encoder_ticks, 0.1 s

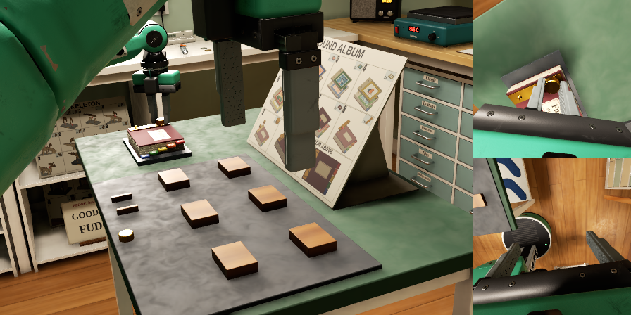R joints 170 51 -131 93 -45 115 -145, 411 -372 334, 0 0 -100, 0 -100 0, 110. L joints 124 68 -114 77 100 -101 -121, 575 594 60, 0 0 -100, 79 -61 0, 24. Torso joints 373. Camera 234 -752 474, 35 86 -36, 92 -40 -6
3981,2624,560,3106,1541,3357,398,110,3464,2826,748,2920,3188,903,670,24,373

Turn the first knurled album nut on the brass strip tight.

3981,2625,560,3107,1541,3356,399,110,3459,2829,754,2926,3180,903,322,0,373
